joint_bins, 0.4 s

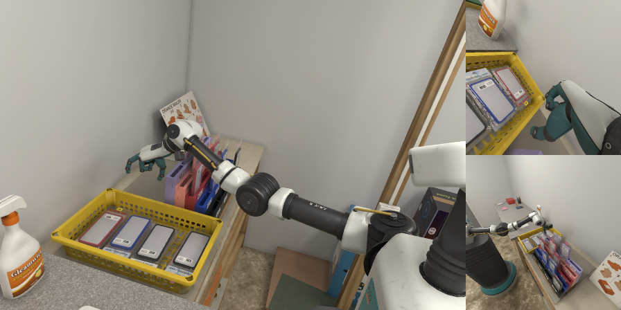R joints 78 21 35 26 -72 -41, 721 -422 1064, 17 -10 -98, 93 36 12, 55, tips 15 7 124, 21 42 63, 4 113 124, -10 38 59, -21 38 54. Torso joints 341. Base. Camera 283 418 1650, 16 -88 -45, -96 -25 13

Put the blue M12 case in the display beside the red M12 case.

131 112 93 94 153 189 148 128 128 128 128 128 128 128 128 128 128 128 128 128 128 128 128 128 128 128
